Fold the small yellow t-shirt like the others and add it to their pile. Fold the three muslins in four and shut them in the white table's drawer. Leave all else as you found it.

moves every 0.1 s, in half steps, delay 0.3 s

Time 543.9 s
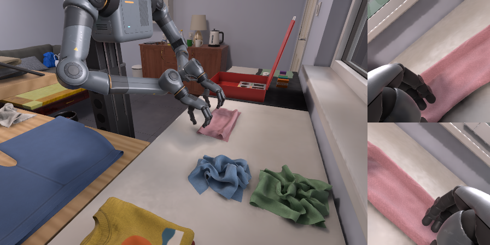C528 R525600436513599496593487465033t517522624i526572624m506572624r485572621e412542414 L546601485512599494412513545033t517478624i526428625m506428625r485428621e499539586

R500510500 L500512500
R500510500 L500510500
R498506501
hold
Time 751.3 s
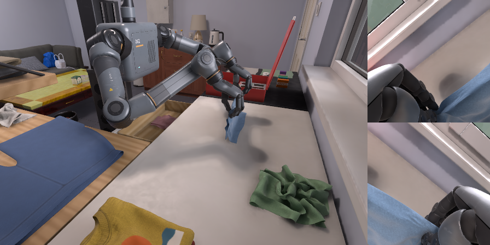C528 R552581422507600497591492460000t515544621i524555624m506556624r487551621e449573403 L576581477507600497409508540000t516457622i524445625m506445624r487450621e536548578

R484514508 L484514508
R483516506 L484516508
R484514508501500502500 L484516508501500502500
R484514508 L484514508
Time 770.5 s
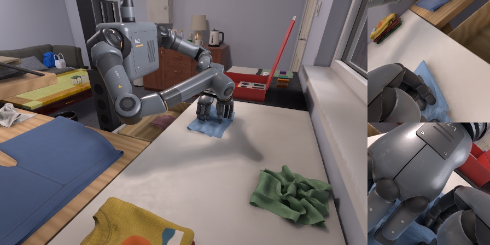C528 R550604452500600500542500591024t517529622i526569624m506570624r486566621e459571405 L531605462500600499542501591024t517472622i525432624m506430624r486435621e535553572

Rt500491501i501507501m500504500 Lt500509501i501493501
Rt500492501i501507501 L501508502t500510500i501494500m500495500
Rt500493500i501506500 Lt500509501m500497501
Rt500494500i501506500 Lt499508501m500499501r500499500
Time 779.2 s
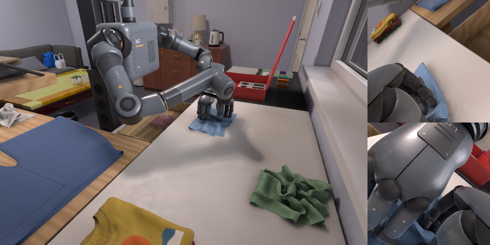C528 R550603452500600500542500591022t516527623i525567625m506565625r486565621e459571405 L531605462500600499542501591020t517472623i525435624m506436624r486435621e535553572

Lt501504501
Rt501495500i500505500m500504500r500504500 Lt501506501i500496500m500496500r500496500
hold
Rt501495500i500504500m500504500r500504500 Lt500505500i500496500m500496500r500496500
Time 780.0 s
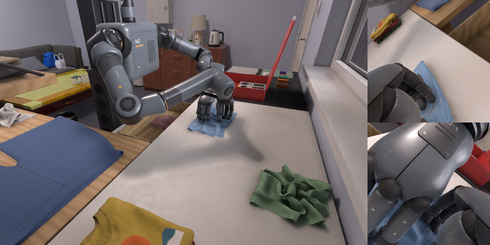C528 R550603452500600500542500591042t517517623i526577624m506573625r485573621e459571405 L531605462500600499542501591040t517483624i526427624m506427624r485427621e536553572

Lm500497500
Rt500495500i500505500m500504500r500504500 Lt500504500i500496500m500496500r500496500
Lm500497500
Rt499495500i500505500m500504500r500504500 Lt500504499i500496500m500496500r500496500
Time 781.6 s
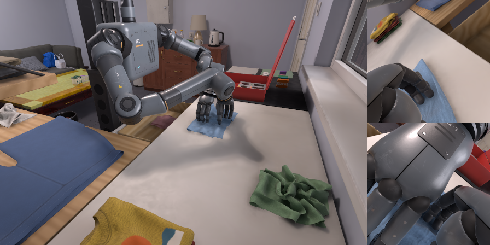C528 R550603452500600500542500591041t517519623i526578625m506576624r485574621e459571405 L531605462500600499542500591056t517490624i527417624m506417624r484417621e536553572

R500474496t500494500i500503500m500506500r499508500 L499470505t501487499i499508500m500504500
R500466496t500494500m500506500r499508500 L500464507502500499500t500501500i500500501m500501500r500498500
R494468487500502500500t500498500i500501500m500502500r500503500 L507466515502498499500t500501500i500501500r500500499
R487480471501504502500 L512476528t499505500i500498500m500501500r500498500
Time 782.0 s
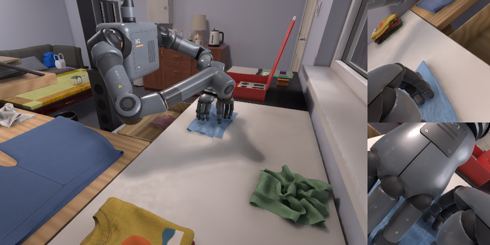C528 R550601452500600499542501591045t517516623i526579625m506577624r485576621e459570404 L531601463499600500542500591046t517483623i526422624m506419624r485422621e536551572

R481488457501504502500t500504500i500499500m500500501r500498500 L519486540500496500500t499500500i500501500m500503500r500502500
R479488454500504500500t500511499i500495500m500498500 L521488543500496500500r500501500
R480488456500506500500t500503500i500496500m500496500r500497500 L521488543501496502500t500498500i500503500m500504500r500503500
R480490456t500510499i500494500m500496499 L520488541501496502500t501492499i500505499m500501500
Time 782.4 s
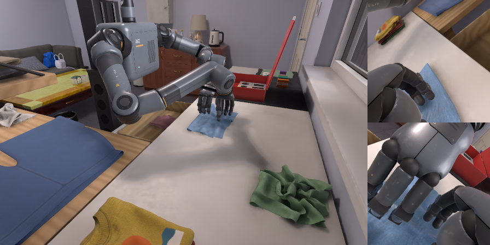C528 R548596446499600499544501590049t517514623i527580625m506580624r485579621e457568401 L533595468500600500540500592047t517485623i526422625m506420624r485421621e536548578

R483492461500510500500t500498500i500498500m500498500r500498500 L521490534502488499500t500498500i500502500m500502500r500502500
R490496476498520501500t500502500i500498500m500499500r500498500 L520494521503478501500t501494500i500504500m500502500r500502500
R493498485498528504500t500507499i500495499m500497500r500498500 L518498510503472501500t501487498i499508499m500505499r500502500
R494498487498530504500t500498500i500499500m500500501 L518498506504470500500t500499500i500501500m500501500r500502500
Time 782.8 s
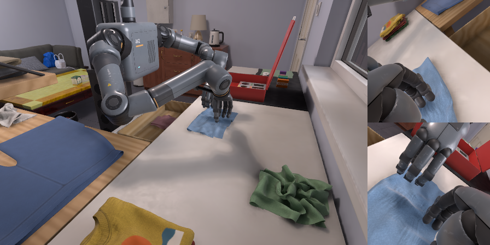C528 R543593436500600500548500588035t517523623i526574625m506576624r485576621e450567397 L538593477500600501535500594039t517480623i526426624m506423624r485424621e533544586

R494498487498530504500t500504500i500496500m500498500r500498500 L516498507504468500500t500496499i500503499m500502500r500502500
R494498487499530503500t500496501i500501501m500498500 L517500509503468501500t499507502i500497501m500501501
R496498489498530501500m500499500r500497500 L517500509503470501500t500503501i500499501m500499501r500502500
R496498489497528502500t500498501i500501500m500498500 L519498508504470500500m500502500
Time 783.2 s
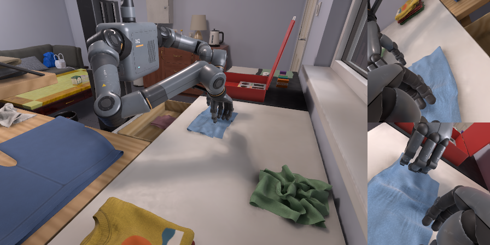C528 R542593433497600498566504575033t517524623i526571624m506575625r485574621e445567396 L542592479499600503513497599030t517475623i526429624m506426624r485426621e532544589

R494498487498528504500i500499500m500499500r500498500 L519498508504468500500t500498500i500502500m500501500r500502500
R494498487498530504500t500506499i500496499m500498499 L519500508503468501500t500499500m500503500
R494498487497530502500t500502500i500498500m500498500r500498500 L517498509503470501500t500499500i500503500m500501500r500502500
R494498487497528502500t500506499i500497500 L517498509504470500500t500495499i500504499m500502499r500502500
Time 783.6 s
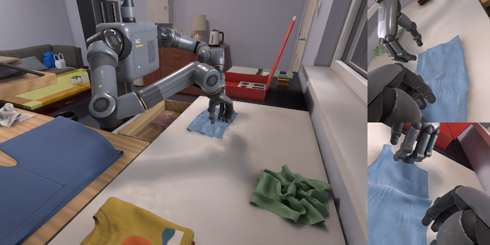C528 R541592430495600498581506558033t517522624i526571625m506572625r485571621e442568396 L546592481498600505489494599032t517477624i526429625m506428625r485428621e531544591

R494500487499530503500t501512497i500494499m500497499r500498500 L519498508504470500500t500498500i500502500m500503500r500502500
R494498487499530503500t500499500i500499500m500499500 L518498506504470500500t500496499i500503499m500502500r500502500
R497500490498530504500t500503500i500498500m500498500r500498500 L518500503504470500500t501490498i500506499m500503500r500502500e505500492
R499504498499532505500t499494502i500502501m500499501 L520504495504470502500t500499500i500501500m500501500
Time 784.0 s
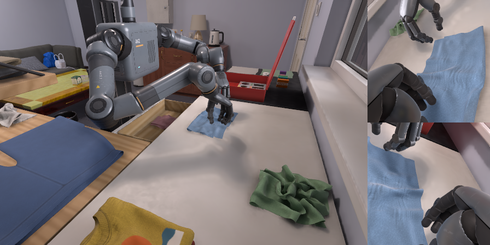C528 R539592427492600498592508537022t517530623i525567624m506570624r485569621e439569396 L550592483496600507466492594026t517474623i525433625m506430624r485431621e530545592

R502506503500532507500t500499500i500499500m500500501r500498500 L521506488505470504500t500495499i500503499m500502499r500502500
R504506502500532507500t500507498i500495499m500498499 L521506485505470504500t499505501i500498501m500501500r500501500
R504506502500534507500t500499500i500499500m500499500r500498500 L521506485505470504500t500503500m500500501r500502500
R502504503501534506500t500504499i500498499m500498499 L522506487506470506500t500497500i500502500m500501500r500501500
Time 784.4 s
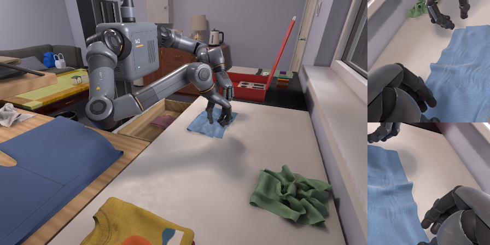C528 R539593427488599499598512514023t517528623i525566625m506569625r486567621e440571398 L554592482492599509445488583018t517469623i525436624m506433624r486433621e532546588

R502504503501532506500t500497501i500501500m500499500 L522506487506470506500t500501501i500501500m500501500r500502500
R504506502500532507500t500501500i500499500r500499500 L522506487505470504500t500494499i500504499m500502499r500501500
R504506502500534507500t501509498i500494499m500497499r500498500 L522506487505470504500t500501500i500500501m500502500r500502500
R502506503500534507500t500499501i500500501m500497501 L522506487505470504500t500497500i500502500m500501500r500501500
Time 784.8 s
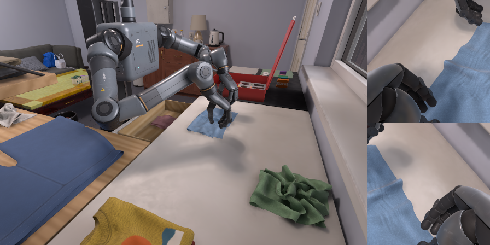C528 R539594427483599504598517488017t517531622i525563624m506567624r486566621e443573400 L559594479486598510428482568017t517469623i525436624m506434624r486434621e534549581

R502504503500534507500t500505499i500498500m500498500 L521506488505470504500t501492498i500505499m500502500r500501500
R502506503502534508500t499495502i500502501m500500501 L521504488505470504500t500502500i500501499m500500501r500501500
R501506502501526506500m500499500 L517504490505478504500t500503501i500498500m500502500
R501502502t500496501 Lt499505502
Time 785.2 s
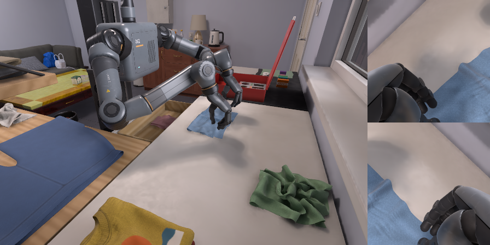C528 R540595428480597509590522463013t517534623i525562624m506564624r486564621e447575404 L563595476480597510415478548012t517466623i525439624m506435624r486436621e536551573

Ri500501500 L502500499500498500500
Rm500499500
hold
R504502500499498498500 L501502497498502497500
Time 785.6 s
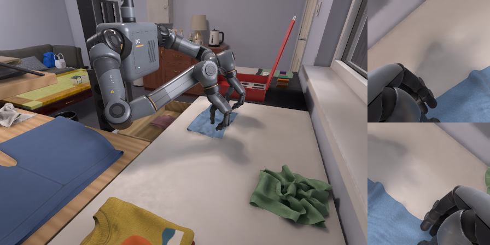C528 R540596428478597512585525453016t517531624i525562625m506564624r486564621e449576405 L566596475477597510411475539015t517469624i525437624m506437624r486437621e537551570

R510506501496496493500 L504508491498504492500
R513510502494496490500 L504514488496506489500
R514512503494496490500 L505514485496508489500
R511514503495496491500 L504516488495506491500
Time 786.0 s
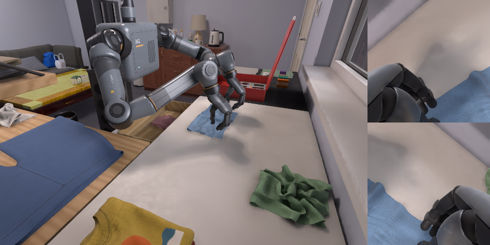C528 R541596428480597511586522454016t517531624i525563625m506563624r486564621e449576405 L566596474480598509411478540015t517469624i525437624m506437624r486437621e536552570

R505516501 L501518495
R500518500 L497520499
R498520501 L498520501
R500516500 L500516500
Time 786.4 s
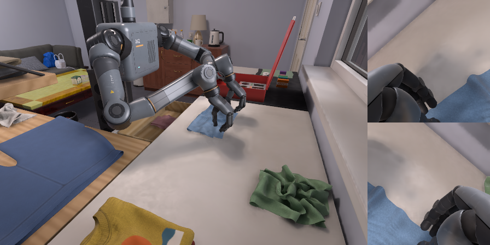C528 R544599428486599506588516456016t517531624i525563625m506563624r486564621e448576405 L567600471486599507412485544015t517469624i525437624m506437624r486437621e536554570

R500506500
hold
hold
hold
